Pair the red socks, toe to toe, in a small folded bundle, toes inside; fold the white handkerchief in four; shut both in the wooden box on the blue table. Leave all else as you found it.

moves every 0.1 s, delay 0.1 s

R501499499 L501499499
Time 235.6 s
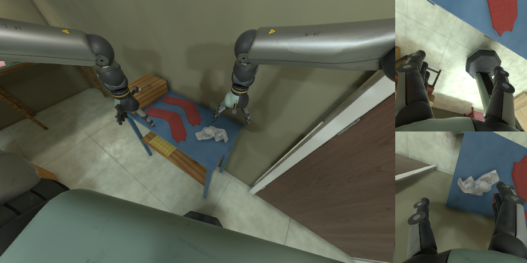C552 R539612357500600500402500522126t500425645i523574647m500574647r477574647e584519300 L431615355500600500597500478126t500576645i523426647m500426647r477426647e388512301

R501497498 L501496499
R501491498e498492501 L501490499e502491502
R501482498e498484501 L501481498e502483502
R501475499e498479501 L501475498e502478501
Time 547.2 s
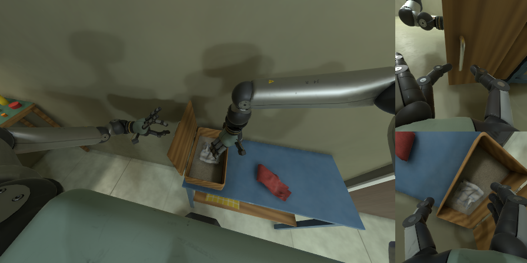C552 R535636330500600500408500461110t500435645i523563647m500563647r477563647e598534300 L463623351600499496501600500034t500527645i523397629m500475646r477398629e372567292

R547510485500494500500i500506500r500506500
R551511483500493500500
R550511483500493500500e535503475
R549511484500493500500e533502473
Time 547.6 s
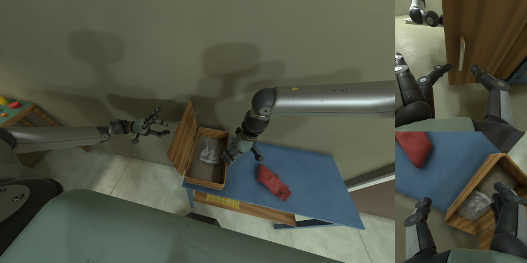C552 R554640324500600500412500453123t500429645i523570647m500570647r477570647e614536290 L463623351600500496500600500034t500527645i523397629m500475646r477398629e371567292

R548511484500493500500e532504471
R549511484500493500500e531506469
R550511484500493500500e530506467
R551511483500493500500e527507466
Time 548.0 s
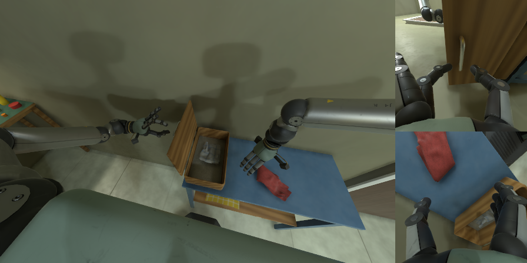C552 R575645318500600500417500444124t500428645i523570647m500570647r477570647e629537276 L463623351600499496501600500034t500527645i523397629m500475646r477398629e371567292

R550511484500493500500e528517463
R550511483500493499500
R539509486500495499500
R519504493
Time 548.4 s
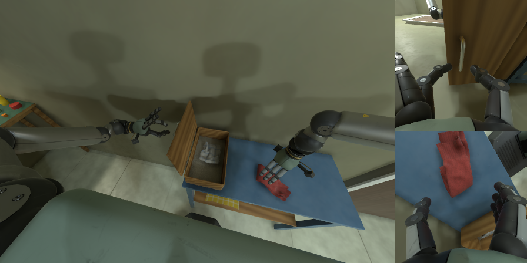C552 R596650312500600500424500436124t500428645i523570647m500570647r477570647e639544261 L463623351600500496500600500034t500527645i523397629m500475646r477398629e371568293

hold
hold
hold
hold
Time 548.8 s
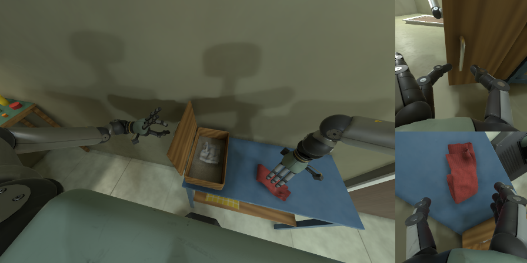C552 R599651311500600500424500435124t500428645i523570647m500570647r477570647e639544260 L463624351600499496501600500034t500527645i523397629m500475646r477398629e372568293

hold
R500499499
hold
hold
